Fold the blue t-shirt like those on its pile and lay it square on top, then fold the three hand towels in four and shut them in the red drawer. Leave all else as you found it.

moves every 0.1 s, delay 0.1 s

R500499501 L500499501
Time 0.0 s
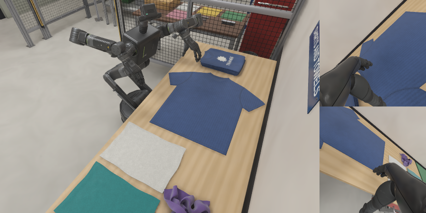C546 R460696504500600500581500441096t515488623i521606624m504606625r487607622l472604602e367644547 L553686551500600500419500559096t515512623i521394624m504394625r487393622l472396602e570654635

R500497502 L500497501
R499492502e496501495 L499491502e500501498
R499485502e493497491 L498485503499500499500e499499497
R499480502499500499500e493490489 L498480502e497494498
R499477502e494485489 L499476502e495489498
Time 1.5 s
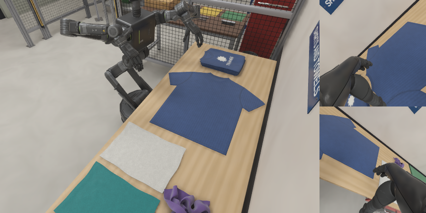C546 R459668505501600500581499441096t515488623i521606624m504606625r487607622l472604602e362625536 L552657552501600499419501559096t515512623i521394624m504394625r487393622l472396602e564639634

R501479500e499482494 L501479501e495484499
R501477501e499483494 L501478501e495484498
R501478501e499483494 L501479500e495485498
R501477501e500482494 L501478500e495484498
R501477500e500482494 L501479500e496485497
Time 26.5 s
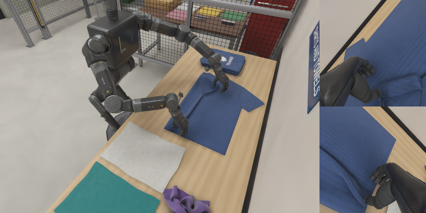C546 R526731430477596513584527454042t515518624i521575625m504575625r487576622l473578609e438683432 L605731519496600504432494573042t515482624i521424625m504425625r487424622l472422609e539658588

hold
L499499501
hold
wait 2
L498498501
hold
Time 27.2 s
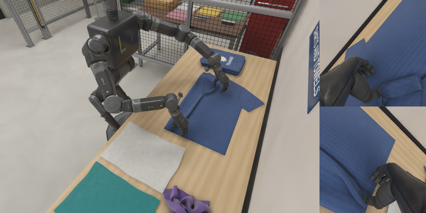C546 R526731430477597513585526453042t515518624i521575625m504575625r487576622l473578609e437683432 L605731519497600504432495573042t515482624i521424625m504425625r487424622l472422609e539658589

hold
hold
R497500501498500497500 L498499501499500499500
R494501502497500495500 L496500502497500498500
R493501502496500493500 L494501503497500497500
R494501502496500492500 L494501502496500497500
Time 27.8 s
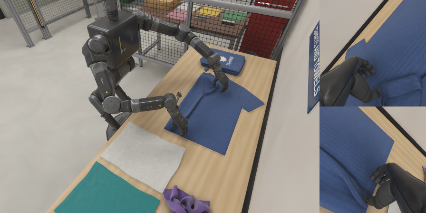C546 R526732430481598510586522453042t515518624i521575625m504575625r487576622l473578609e435684432 L605731520498600502432497573042t515482624i521424625m504425625r487424622l472422609e539658591

R495501503496500492500e484503498 L496501502496500497500
R495501502495500492500 L496501502496500497500
R496501502495500491500 L497500501496500496500
R496502502495500491500 L497501500496500496500
R497500501495500491500 L497499500496500496500
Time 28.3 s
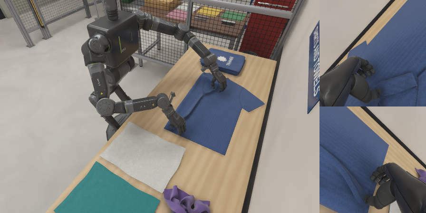C546 R524733431496600502588505452042t515518624i521575625m504575625r487576622l473578609e426687431 L603733520504600495432506573042t515482624i521424625m504425625r487424622l472422609e538660597

R498500501495500491500 L498499500496500496500
R500500499497500493500 L499500497496500497500
R503499498498500496500 L502500495497500498500
R507499495498500497500 L506499491498500498500
R510499494498500497500 L509499488498500498500
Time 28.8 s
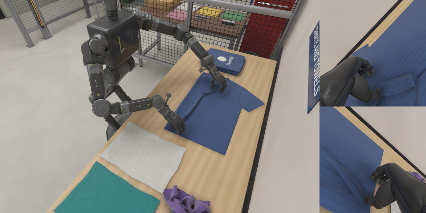C546 R524733430509599495587490452042t515518624i521575625m504575625r487576621l473578609e420689432 L603733519510599489432515572042t515482624i521424625m504425625r487424622l472422609e537661599

R512499493498500497500 L509499487498500498500
R513499493498500496500 L510498486498500498500
R512499494 L510498487498500498500
R510498494499500498500 L509498487498500498500
R510498493499500498500 L509499487
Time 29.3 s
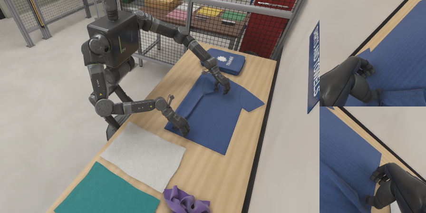C546 R531733426514599492587483453042t515518624i521575625m504575625r487576621l473578609e424690433 L609733512513598485433520572042t515482624i521424625m504425625r487424622l472422609e537663590

R511498494499500498500 L509499486499500498500
R511499494499500498500 L509498487499500498500
R510499495 L508498490499499499500
R509499495 L506498493499499499500
R507498496499500499500 L503497496499498499500
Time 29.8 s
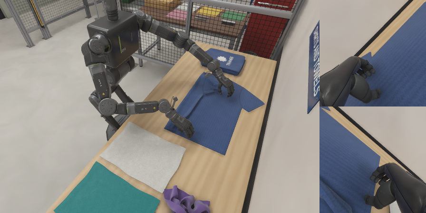C546 R537733423517598490586481453042t515518624i521575625m504575625r487576621l473578609e429689434 L614733505515597483433523571042t515482624i521424625m504425625r487424622l472422609e535665578

R506496497 L502495498499497499500
R505493497 L502492499499497499500
R505490497 L501490500500496500500
R504488498 L501488500501496500500
R504486498 L501486500500496500500e505487502
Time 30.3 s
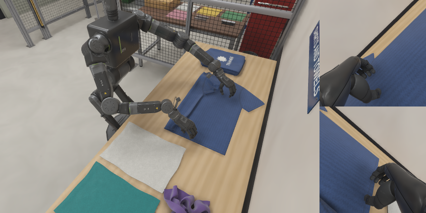C546 R541731421518598490586480453042t515518624i521575625m504575625r487576621l473578609e432688434 L616730503517597483430524567042t515482624i521424625m504425625r487424622l472422609e536664576

R504486499 L500486501500497500500e505488504
R503485499 L500485501500497500500e505489505
R502485499e504493495 L500486501500497500500
R501484499 L500485502500497500500
R501485499 L500485502500497500500
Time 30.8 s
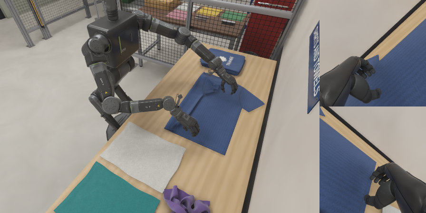C546 R543724420518598490586479453042t515518624i521575625m504575625r487576621l473578609e434685433 L617724503518597484426524563042t515482624i521424625m504425625r487424622l472422609e538658579

L499491502
R499496500 L498496501
hold
hold
R491499505500500499500 L492498506500502500500
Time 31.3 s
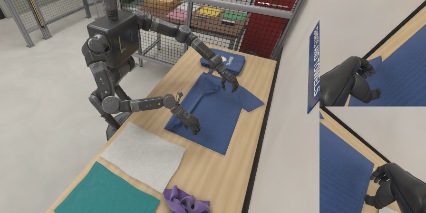C546 R544721419518598490586479453042t515518624i521575625m504575625r487576621l473578609e435683432 L618720504518597485424524561042t515482624i521424625m504425625r487424622l472422609e539656581

R483499510 L484499512500505500500
R478499514500501499500 L479499517500506499500
R477498515500501498500 L477499518500507499500
R476500515 L476500519500508500500
R476501514499500499500 L476501519500508500500
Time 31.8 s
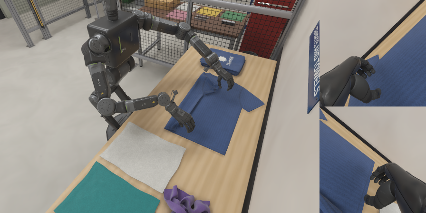C546 R536720425520597489585477452042t515518624i521575625m504575625r487576621l473578609e427686431 L610720510518597483430525567042t515482624i521424625m504425625r487424622l472422609e539655594

R477502515499500498500 L476502519499507500500
R477502514499500497500e478503498 L477503519498506499500
R479504513499500497500 L478505519497506499500
R480507512498500497500 L479507519497505498500
R483509511498500498500 L481508517498504498500
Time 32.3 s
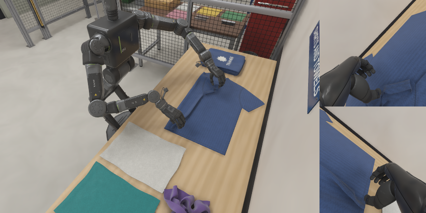C546 R524722432524596487584473453042t515518624i521575625m504575625r487576621l473578609e414689431 L598722520518596479439527575042t515482624i521424625m504425625r487424622l472422609e536656610

R485508510498500498500 L484508514498504499500
R491504506 L491504508
L496501503499501500500
hold
hold
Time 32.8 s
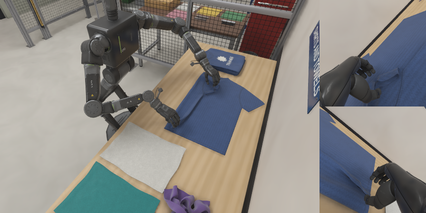C546 R518725436527595485583469453042t515518624i521575625m504575625r487576621l473578609e408692432 L592725526518595475444531577042t515482624i521424625m504425625r487424622l472422609e533657618

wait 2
R499499500
R500500500 L500499499
hold
L499499500
hold
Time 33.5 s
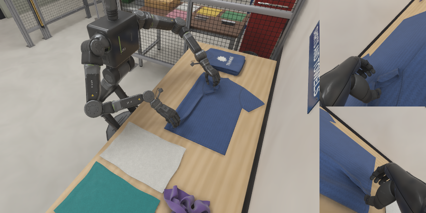C546 R518725436527595485583469453042t515518624i521575625m504575625r487576621l473578609e409692432 L592725525518595475444531577042t515482624i521424625m504425625r487424622l472422609e533657618

hold
R499503500500499499500 L499503499500499499500
R499508500 L499508498
R499511500500500499500 L498511498499498499500
R500510501499500498500 L499509498499498499500
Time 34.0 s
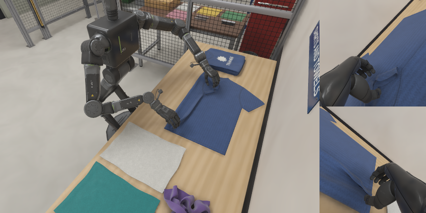C546 R518728436528595485583469454042t515518624i521575625m504575625r487576621l473578609e408692433 L592728525519595475443532576042t515482624i521424625m504425625r487424622l472422609e532660617

R500508500 L499509497499498499500
R500507500499500499500 L500507496499498499500
R501505499 L500505496499498499500
R503503498500500499500 L502502495
R506500496 L504501493
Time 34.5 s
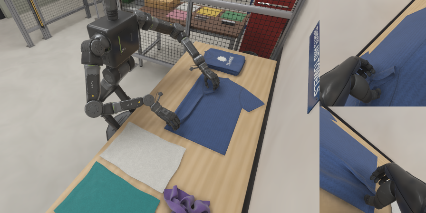C546 R519732435529594484582466454042t515518624i521575625m504575625r487576621l473578609e407694435 L593732523521594474441534573042t515482624i521424625m504425625r487424622l472422609e530667616

R508499495 L507500492
R510500494 L509499491
R511500494 L510498490
R510499494 L509499490t500499500
R510499494 L508499490
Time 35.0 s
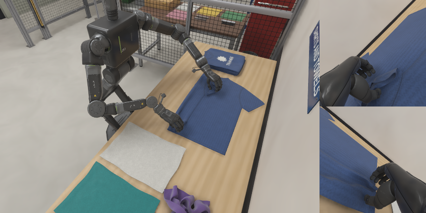C546 R525732432530594484582466454042t515518624i521575625m504575625r487576621l473578609e411694435 L597732518521594474441534573042t515482624i521424625m504425625r487424622l472422609e533666610

R509499495 L508499491
R508500496 L508500491
R508499495 L508499491
R508499495 L508499491
R508499496 L508499491
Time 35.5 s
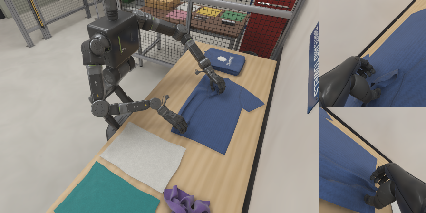C546 R530732429530594484582466454042t515518624i521575625m504575625r487576621l473578609e416694436 L602733513521594474441534573042t515482624i521424625m504425625r487424622l472422609e536663602

R508500496e508497498 L509499491
R507500495 L508499491500499500500
R507499495t499501500 L508499492t500499500
R507499496 L507499492500499500500t500499501
R507500496 L508498492e503485476
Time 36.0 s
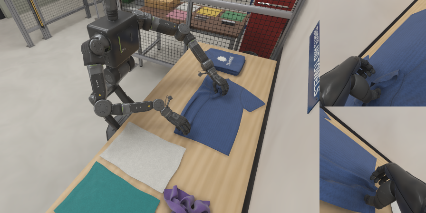C546 R534732427530594484582466454042t515519624i521575625m504575625r487576621l473578609e420693435 L606733508521594474440534573042t515482624i521424625m504425625r487424622l472422609e539658592

R507499496 L508500493500499500500e503486474
R507499496 L508499494500499499500e502488474
R506499496 L507499494500499500500e500491476
R506499497t501500500 L508499494500498500500e499495477
R506499497 L507499494e498498479
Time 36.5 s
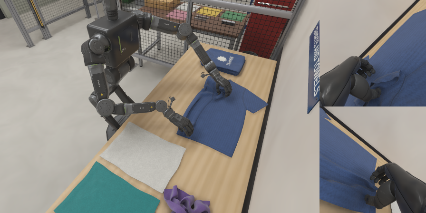C546 R538733425530594484582466454041t514519624i521575625m504575625r487576621l473578609e424692436 L611733505522594474439534572042t515482625i521424625m504425625r487424622l472422609e540651580

R505499497 L506498494500499499500t500499499e497500482
Rt500499500
hold
hold
hold
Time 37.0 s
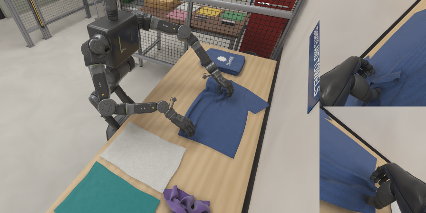C546 R540732424530594484582466454042t515518624i521575625m504575625r487576621l473578609e426691436 L613733503523594475438534571041t515481624i521424625m504425625r487424622l472422609e539651573

hold
L499499500
R498499501t501500500 L497500502
R495500503 L494500505500501500500
R492500505 L491500508
R491500506 L490500508500501500500t500501500
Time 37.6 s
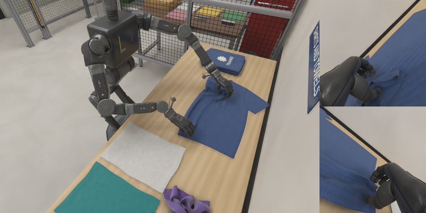C546 R539733425530594484582466454040t515520624i521575625m504575625r487576621l473578609e425692436 L612733504523594475439534571041t515480624i521424625m504425625r487424622l472422609e540651575

R491500505499500500500t500498500 L489500509
R490500505 L488499509500502500500
R489500505 L488500510t500502500
R489500506t499497501 L488499509499502500500
R489500506t499497501 L488499511t500503500
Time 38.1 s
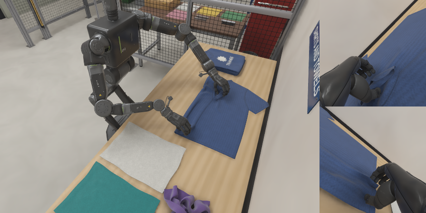C546 R534733427530594483582466455040t516520624i521575625m504575625r487576621l473578609e421693436 L607733508522594474440534573040t515480624i521424625m504425625r487424622l472422609e539656589

R489500506t499496501 L488498511t500504501
R489500506t500495501 L488499511
R489500506 L489499511
R488500506 L489500511
R488501507t500495500 L489499511
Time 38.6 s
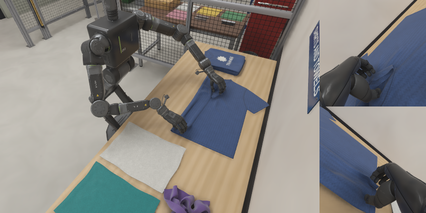C546 R528733430530594483582466455041t515519625i521575625m504575625r487576621l473578609e416694436 L602733514522594473441534573042t515481624i521424625m504425625r487424622l472422609e536663601

R488501507 L489500511
R488501506 L489500511
R487500506e490498498 L489500511
R488500506t500495500 L490500510
R488501506 L491499509
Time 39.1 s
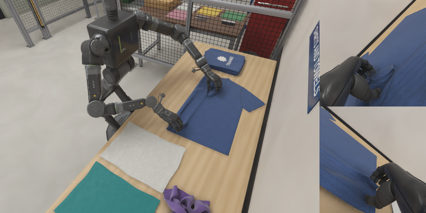C546 R522733434530594483582466455042t515518625i521575625m504575625r487576621l473578609e410694436 L596733520522594473441534573041t515481625i521424625m504425625r487424622l472422609e532667610

R488501506 L490500509
R489500506 L491500509t500503500
R489501506 L492499508
R492501504 L494499506
hold
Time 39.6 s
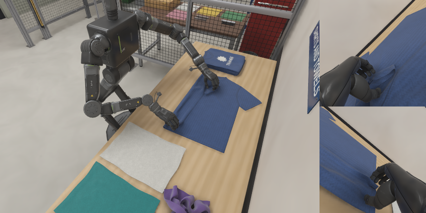C546 R517733437530594483582466455042t516519624i521575625m504575625r487576621l473578609e406694436 L592733524522594473441534573042t515481624i521424625m504425625r487424622l472422609e529668616

R498500500 Lt499503500
Rt499496500
hold
Rt498496501
R500498500 L500497500
R501495500 L500494499
R502493500 L501493498
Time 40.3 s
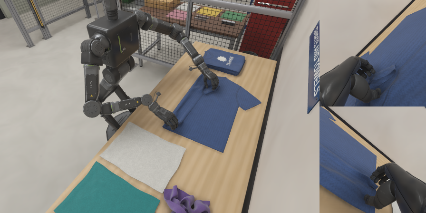C546 R516733437530594483582466455042t515518625i521575625m504575625r487576621l473578609e405694436 L592733525522594473441534573042t515482624i521424625m504425625r487424622l472422609e529668617

R503495499 L501495497t499500500
R504497498499500499500t500502499 L503497495t500498500
R505499497t501503499 L504498494
R506499496500500499500 L506498492499500499500
R508499495500500498500t501502500 L507499492
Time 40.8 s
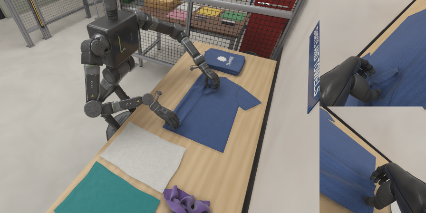C546 R518731436530594482582465455043t514517624i521575625m504575625r487576621l473578609e407694436 L593731523522594473441534573043t515483624i521424625m504425625r487424622l472422609e530667615

R509499495 L508499491499500499500
R509499495499500499500 L508498491
R508499495499500499500 L508499491499500499500
R508499495 L508499491
R508499495 L508498491
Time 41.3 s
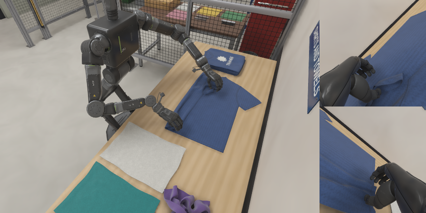C546 R523731434532593482581463455041t515519624i521575625m504575625r487576621l473578609e410695436 L598731518523593472441536572042t515482624i521424625m504425625r487424622l472422609e532667609

R508499495 L507499491
R508500495 L507499491
R508499495 L507499491
R508499495e509497497 L508499492
R508499496 L508499492
